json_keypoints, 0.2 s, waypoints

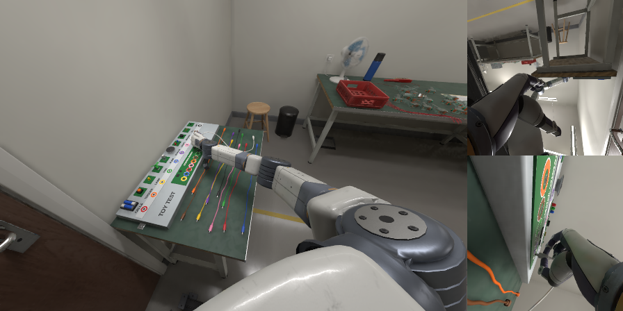R 830 -240 804, 68 -59 -44, 67 74 5, 0, tips 18 35 106, 20 56 108, 7 45 63, -10 43 56, -22 41 51. L 92 277 676, 68 -20 70, -24 85 47, 96, tips 15 12 123, 21 -106 124, 4 -106 125, -13 -107 122, -28 -104 102. Base. Head -30 44. Camera 121 -40 1376, 62 -35 -70, -50 -87 0
{"right": {"points": [748.1, -169.2, 857.1, 823.1, -247.1, 803.9, 836.7, -232.0, 805.0], "thumb": [18.0, 35.4, 106.3], "index": [19.8, 56.2, 108.1], "middle": [6.6, 45.2, 63.3], "ring": [-10.0, 42.9, 56.0], "little": [-22.0, 41.3, 50.7]}, "left": {"points": [10.1, 301.3, 591.6, 78.4, 326.7, 703.1, 106.0, 228.2, 648.4], "thumb": [15.0, 12.0, 123.1], "index": [21.1, -105.7, 124.2], "middle": [4.0, -106.2, 125.3], "ring": [-12.5, -106.9, 121.5], "little": [-28.2, -104.4, 102.2]}, "base": [0.0, 0.0, 0.000], "head": [-0.519, 0.776]}

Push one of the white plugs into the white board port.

{"right": {"points": [747.1, -169.8, 851.5, 822.2, -247.5, 798.4, 835.6, -232.7, 799.4], "thumb": [19.1, 43.7, 102.9], "index": [20.1, 48.4, 103.2], "middle": [6.6, 45.2, 63.4], "ring": [-10.4, 43.1, 56.0], "little": [-21.4, 41.6, 51.0]}, "left": {"points": [9.9, 301.4, 591.7, 78.2, 326.8, 703.3, 105.8, 228.4, 648.5]}, "head": [-0.517, 0.776]}
